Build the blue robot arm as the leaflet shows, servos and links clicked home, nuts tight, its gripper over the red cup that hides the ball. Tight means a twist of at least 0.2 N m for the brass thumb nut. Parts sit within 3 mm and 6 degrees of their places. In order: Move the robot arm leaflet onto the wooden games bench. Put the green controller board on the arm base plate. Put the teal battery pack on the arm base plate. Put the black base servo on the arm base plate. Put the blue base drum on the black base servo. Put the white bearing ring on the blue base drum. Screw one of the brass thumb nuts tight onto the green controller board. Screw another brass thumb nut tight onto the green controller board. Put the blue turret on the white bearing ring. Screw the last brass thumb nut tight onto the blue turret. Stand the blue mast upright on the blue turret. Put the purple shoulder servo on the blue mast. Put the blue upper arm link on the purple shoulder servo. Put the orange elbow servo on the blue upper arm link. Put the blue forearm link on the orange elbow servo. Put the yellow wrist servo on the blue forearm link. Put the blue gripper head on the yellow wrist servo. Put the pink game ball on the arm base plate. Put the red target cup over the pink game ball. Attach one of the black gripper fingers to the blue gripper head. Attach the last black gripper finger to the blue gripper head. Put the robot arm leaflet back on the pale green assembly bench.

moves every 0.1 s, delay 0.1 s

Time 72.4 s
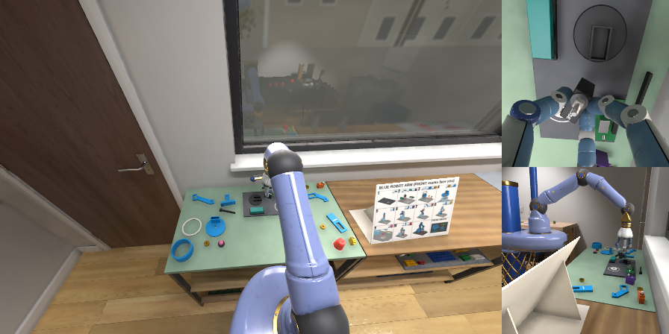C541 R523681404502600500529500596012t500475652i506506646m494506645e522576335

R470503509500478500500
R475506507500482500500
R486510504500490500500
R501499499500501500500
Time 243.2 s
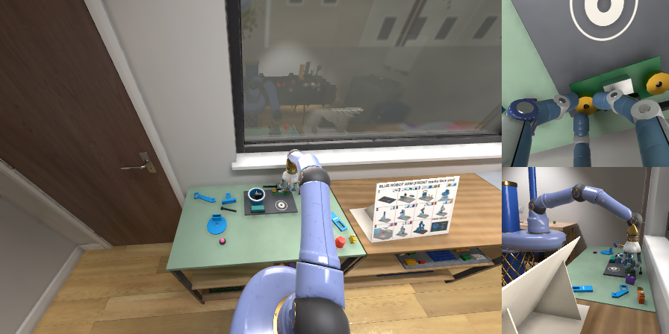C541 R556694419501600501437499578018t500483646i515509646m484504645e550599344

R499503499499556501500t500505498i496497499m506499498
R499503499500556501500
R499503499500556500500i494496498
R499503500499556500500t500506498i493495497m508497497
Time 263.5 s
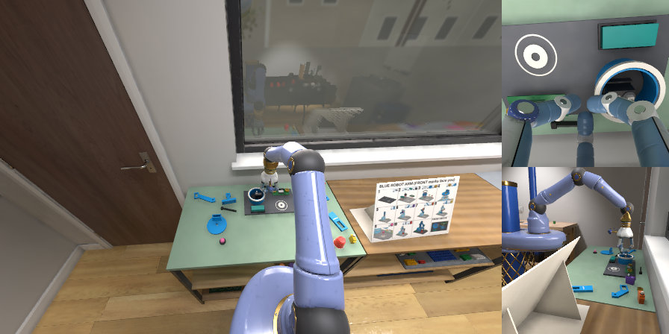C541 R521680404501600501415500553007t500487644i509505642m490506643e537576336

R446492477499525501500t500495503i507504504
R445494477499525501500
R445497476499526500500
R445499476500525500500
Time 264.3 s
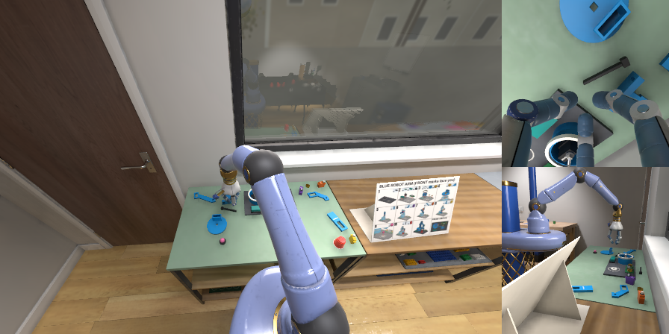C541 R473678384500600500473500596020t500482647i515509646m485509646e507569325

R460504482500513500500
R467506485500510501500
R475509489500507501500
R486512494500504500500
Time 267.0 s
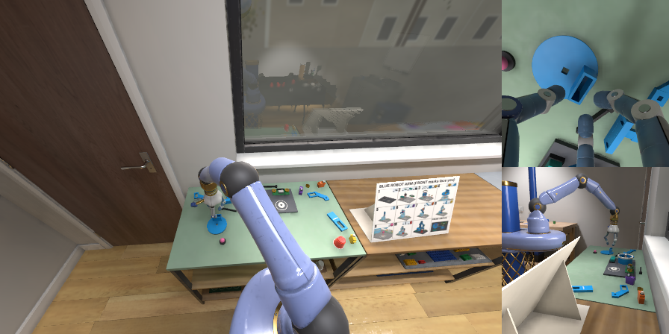C541 R455687376501600500493500600032t500467647i516510646m484510646e493576323

R499521503
R500516500
R500512499
R500506500
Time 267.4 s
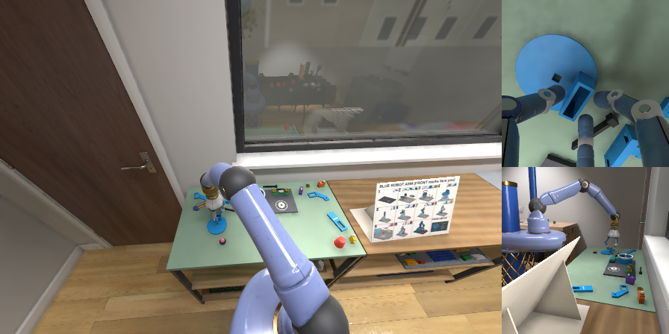C541 R455696377501600500493500600032t500467647i516510646m484510646e491583326

hold
hold
Rt500509500i492496501m507495501
Rt500513502i490494498m510494499
R500500500t500513501i488493496m511493497
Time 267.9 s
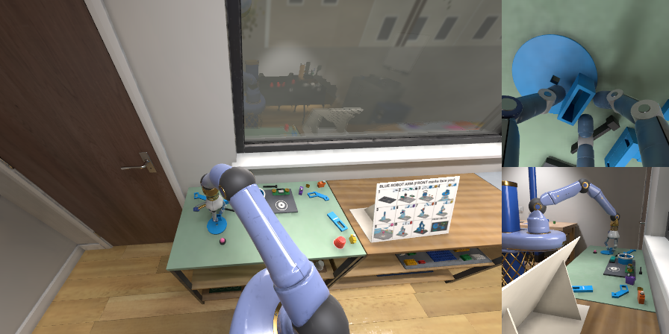C541 R455697377500600500493500600024t500471647i513508647m487508647e491583326

Rt500513500i489493494m513492494
Rt500517498i487490492m513491492
Rt500520495i488489491
Rt500525490m509490493
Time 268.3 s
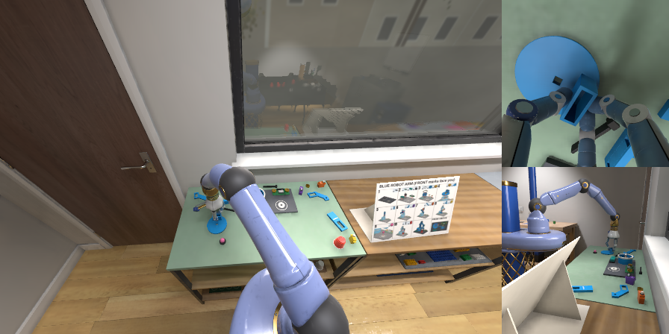C541 R455696377500600500493500600013t500476651i507507646m494507646e491583326

Rt500529486
Rt500529486i490487492
hold
hold
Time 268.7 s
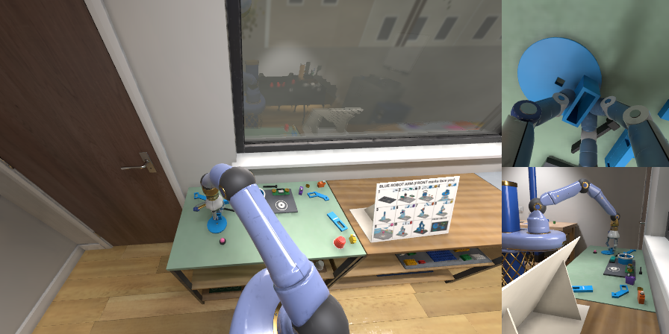C541 R455696377501600500493500600013t500479650i506509646m494509646e491583326

R501488501
R505475504
R518469513
R532471523
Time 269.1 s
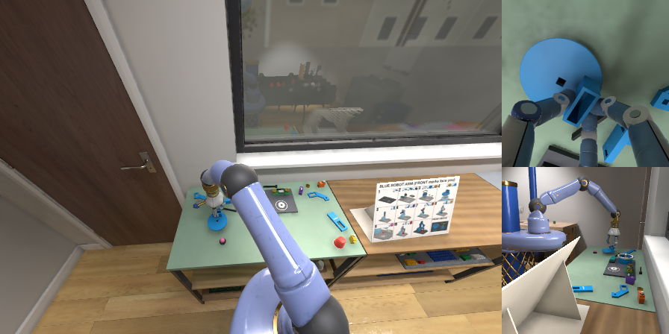C541 R456690379500600500493500600013t500479650i506509646m494509646e493579325

R542476532
R546480534
R547481535
R548482535500500499500
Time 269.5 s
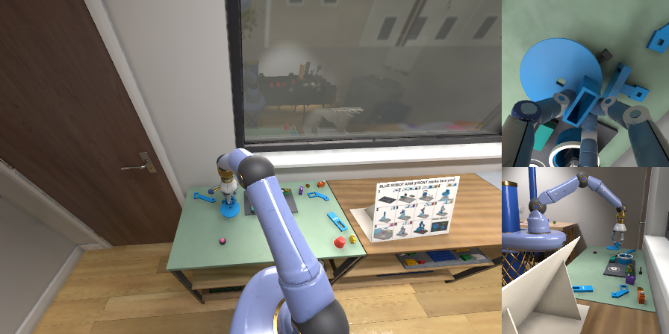C541 R475680392500600500493500600013t500479650i506509646m494509646e503575328

R548484535
R546485534
R542486531
R537489527
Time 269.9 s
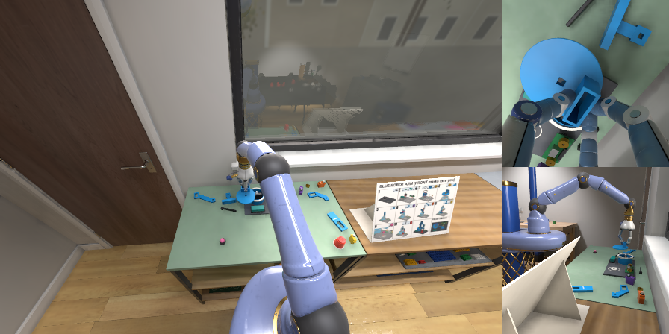C541 R495672407501600500493500600013t500480650i506509646m494509646e514578334

R530494523
R524500518
R514507510
R505512504501500499500
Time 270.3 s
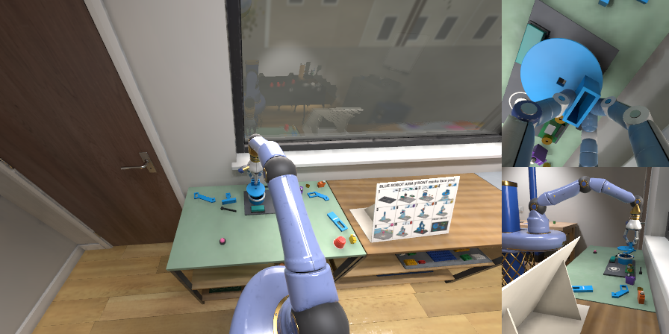C541 R507671416501600500493500600013t500480650i506509646m494509646e521585339

R501509501
hold
hold
hold
R500500499
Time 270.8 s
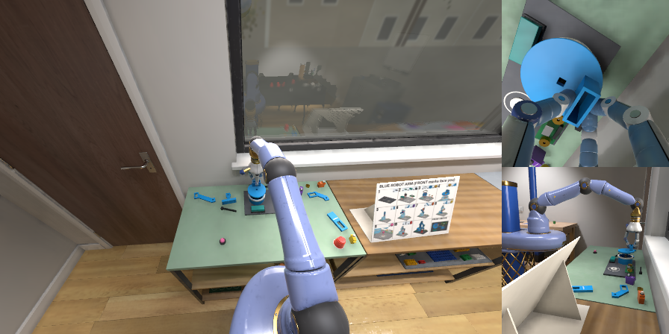C541 R508674417502600500493500600013t500480650i506509646m494509646e521587340

R500502500499500500500
R500504501498500500500
R501506501498499500500
R501505501498499501500
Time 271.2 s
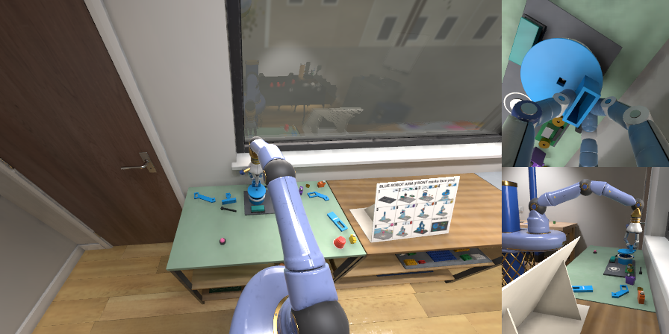C541 R508675417502600499493502600013t500480650i506509646m494509646e521589341

R501504500497500501500
R500506500
R499506500499499500500
R499505500
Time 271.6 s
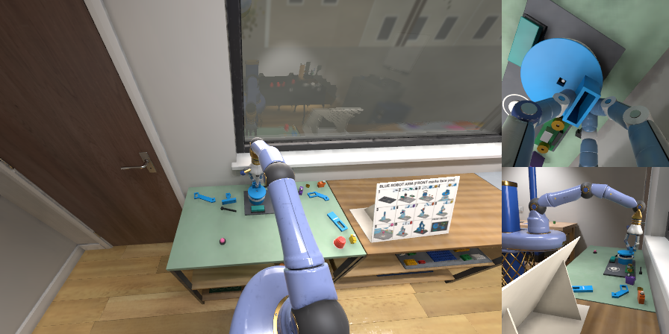C541 R508678417501600495492505600013t500480650i506509646m494509646e521593343

R500504501
R500503500
hold
hold
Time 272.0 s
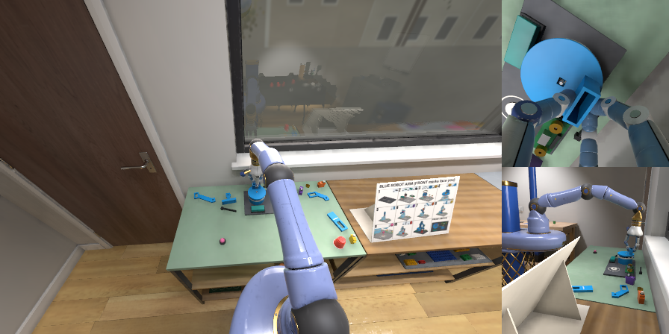C541 R508680417502600495492505600013t500480650i506509646m494509646e521595343

hold
R500500501
R500500501499501500500
hold
hold
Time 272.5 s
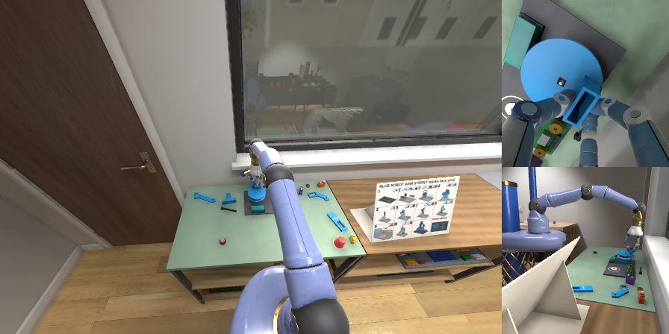C541 R508680417501600495492505600013t500480650i506509646m494509646e521596343

hold
R501500500
R501502500
R500504500
R500505500
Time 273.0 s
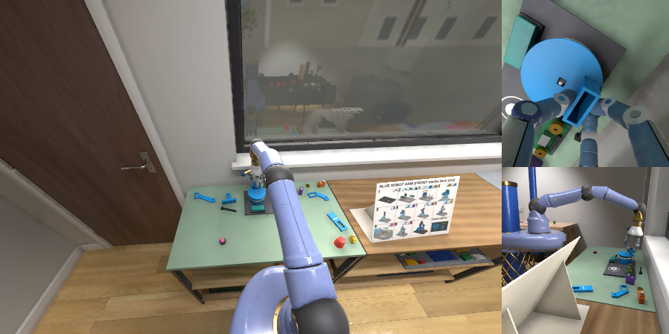C541 R508680417501600495492506600013t500480650i506509646m494509646e521596344

R500505500
R500504500
R500503500
hold
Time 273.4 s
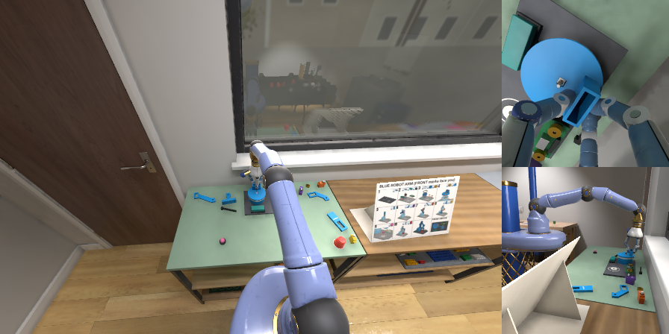C541 R508682418501600495492505600012t500480650i506509646m494509646e521598344

R500500500
hold
hold
hold
hold
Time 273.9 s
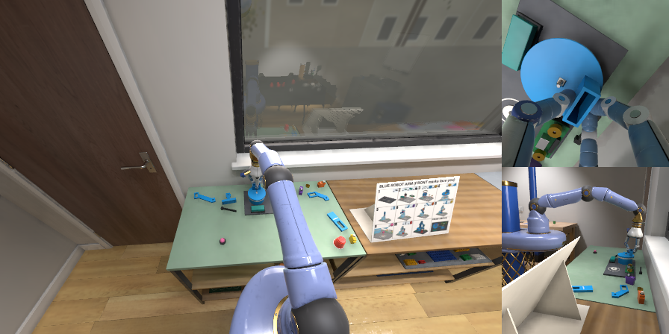C541 R508682418501600494492506600012t500480650i506509646m494509646e521598344

hold
Rt500493499i501497498m498499498
Rt500491497i507504499m493504499
Rt500491496m493505499
Rt500490497i507505499m493505499
Rt500487500i507503501m494502501
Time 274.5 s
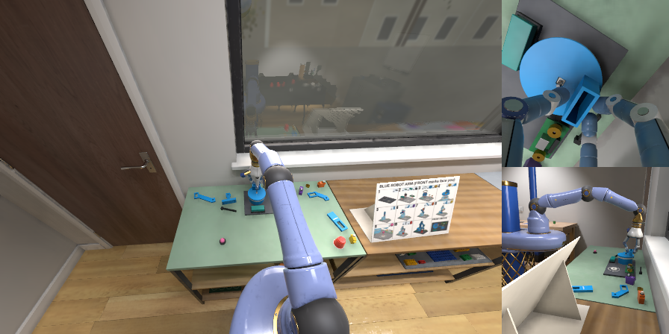C541 R508682418501600494492506600026t500471647i511512645m488513645e521598344

Rt500494501i504499502m496498502
Rt500500501i502497502m498497502
Rt500504500m500497501
Ri500498500m500498500
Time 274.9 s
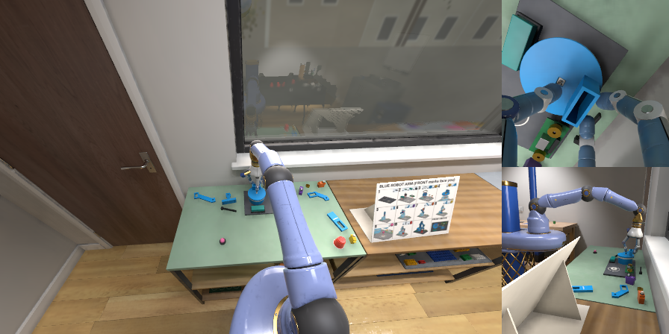C541 R508682418501600494492506600035t500464647i516512646m483512646e521598344

Ri500498500
Rm500499500
hold
R500498499i500499501
R501488500501498500500
R502479500501495500500i500498501
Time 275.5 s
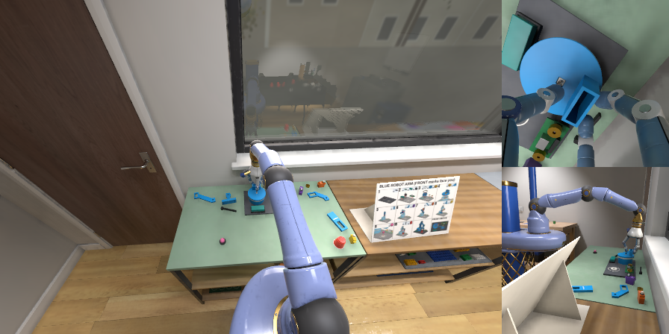C541 R508682417501600495492506600033t500465647i516510647m483511646e521597344

R508478498502486500500i500498500m500499500
R515484497504476501500i500499499
R519490496505470501500i500501499
R520493495505467500500
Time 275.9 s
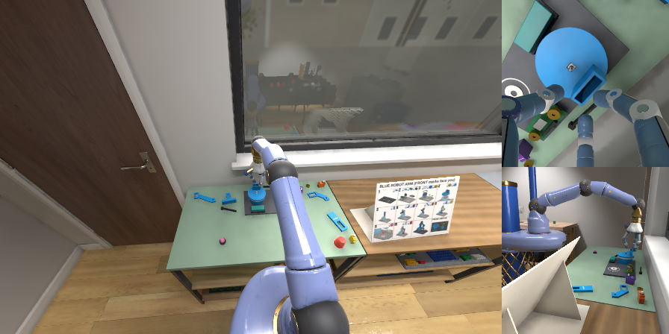C541 R512674417502600499472502596032t500465647i517508647m483510646e524588341

R519496495505467499500
R518498496506466499500
R517500498506466499500
R517503501505467498500
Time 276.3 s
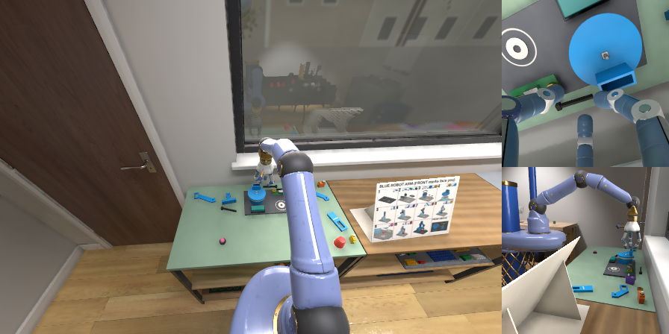C541 R521672416501600509424495565033t500465647i517510647m483509646e534576336

R514506505505467496500
R510510507506467496500
R506512509506467495500
R504512511506467495500
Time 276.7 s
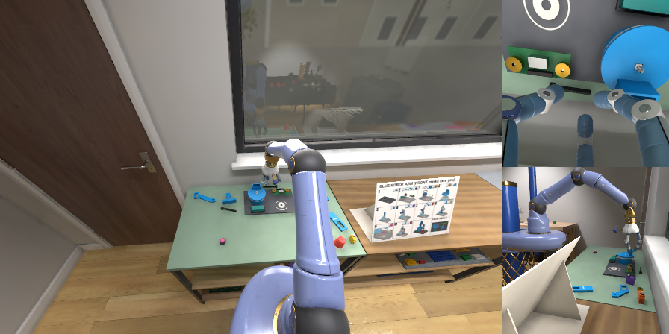C541 R526675417500599516403496526033t500465647i517510647m483509646e539576336

R501512512506468494500
R501513512506470494500
R500513512506474494500
R500513511505477494500
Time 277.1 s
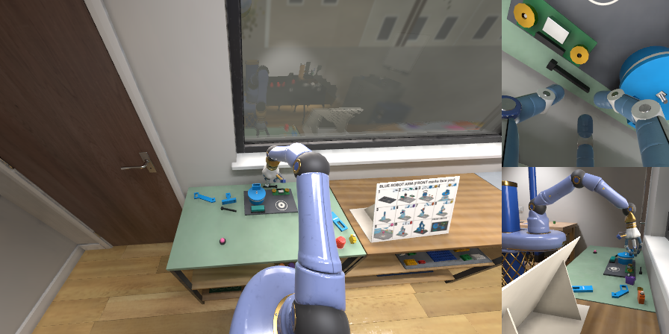C541 R527681423499597523403504478033t500465647i517510647m483509646e542580338

R500513509504481495500
R500514507503485496500
R500514506502491498500
R500512505
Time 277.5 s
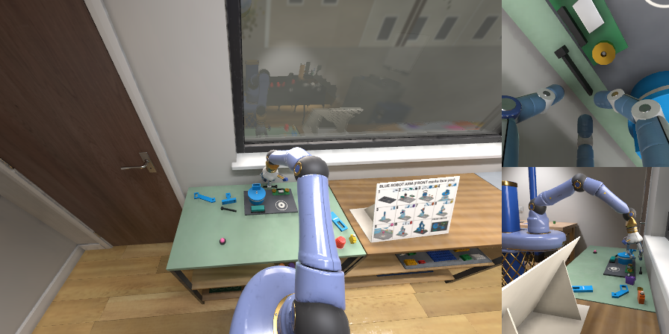C541 R527687427499596528414513450033t500465647i517510647m483509646e544586341

R500508502
hold
hold
hold
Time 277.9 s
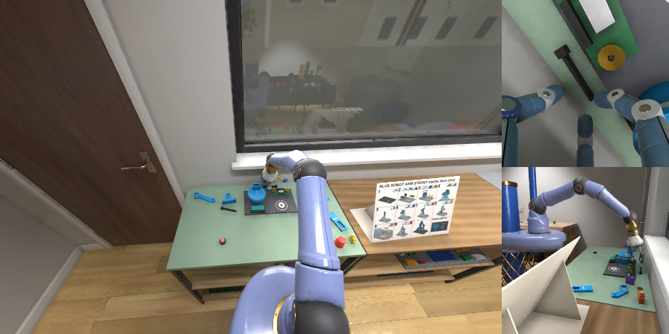C541 R527690428498596529416514448033t500465647i517510647m483509646e544589342

Rt500499499i496498500m497502499
hold
Rt500499500m496502500
Ri496498500m495503500
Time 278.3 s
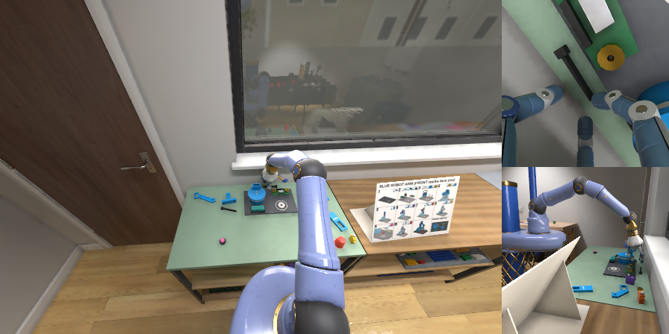C541 R527690428498596529415514449033t500465646i514508647m481511646e544589342

Ri496498500m495503500
Ri496498500m495503500
Ri497498500m494504501
Rm494504501
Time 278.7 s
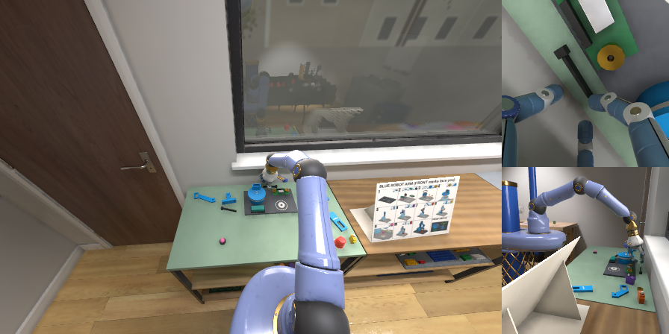C541 R527690428498596529415514449034t500464647i510506647m475514646e544589342

Rm495503501
hold
Rm498501500
hold
R500501500
R500507502
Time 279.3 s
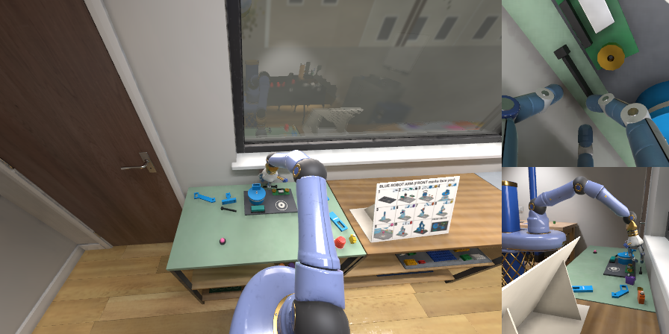C541 R527690428498596529415514449038t500464647i508505647m469518647e544589342

R500513504
R500516505
R499514505
R499512503
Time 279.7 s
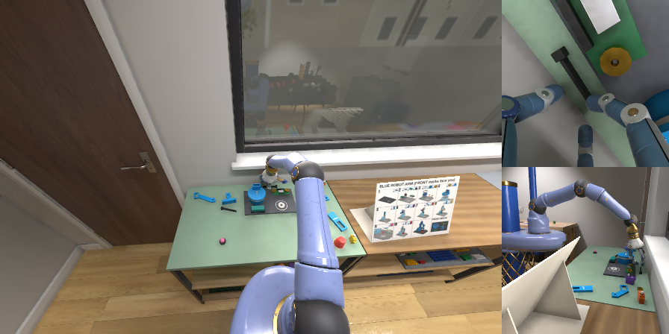C541 R527695430498596529415514449038t500464647i508505647m469518647e543593344

R500509502
R501504502
hold
hold
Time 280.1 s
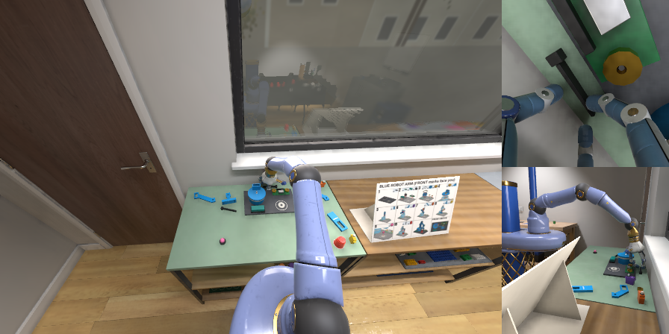C541 R526699431498596529415514448038t500464647i508505647m469518647e543597345

hold
R500502500
R500505501
R500506502
R500505502
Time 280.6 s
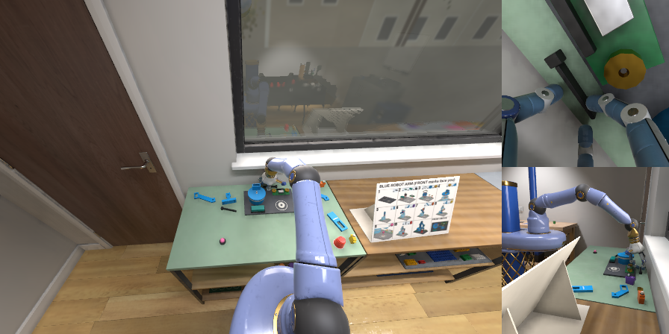C541 R526700431498596529415514448038t500464647i508505647m469518647e543598345

R500504502
R500504501
R500504500i502501500
R500500500i503502501
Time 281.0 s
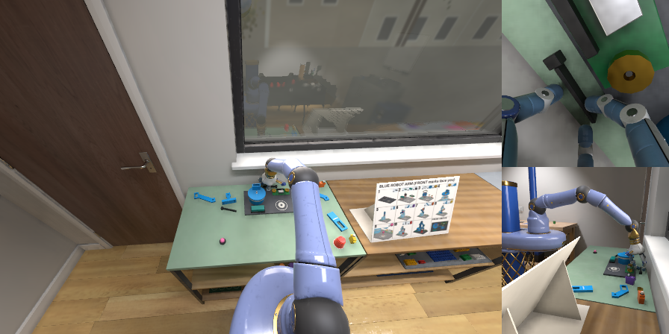C541 R526702432498596529415514448037t500464647i507504646m469518647e542600346

Ri506503502
Ri507503503
Ri507503503
Ri506503503
hold
R500501499t500507501i503502502m504498501
R500501498t500504502i499500501m503498501
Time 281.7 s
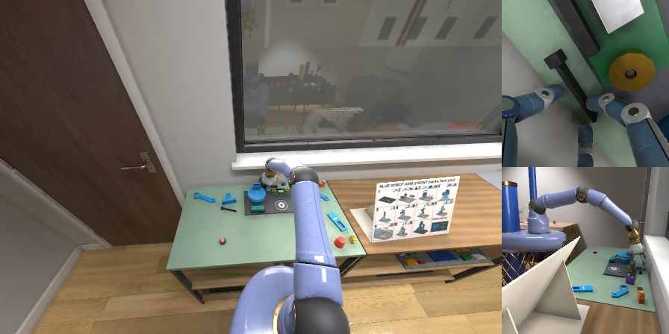C541 R526701432498596529415514448038t500465647i509505647m469518647e542600346

Rt500504502i497499500m503498501
Rt500504502i497499500m503498501
Rm503498501
Rt500506501m504498501
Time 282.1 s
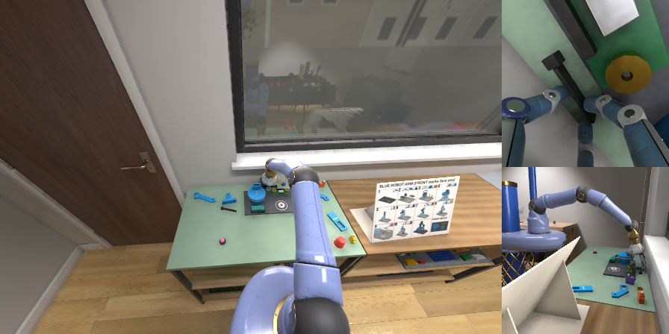C541 R526702432498596529415514448028t500471649i505503647m473516648e543600346

Rt500508500i501501500
Rt500509499i502501500m504498501
Rt500510498i504502500m504498501
Rt500512496i504501500
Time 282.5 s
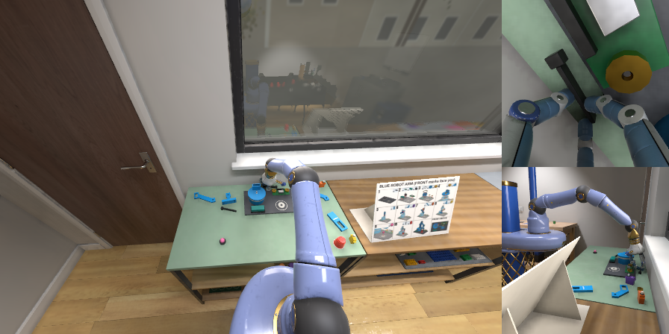C541 R526701432498596529415514448022t500479650i506504647m476514650e543600346

Rt500513495m504499501
Rt500513495m505498500
Rt500512495i501499501
R500500499t500511495i501498500m503499499
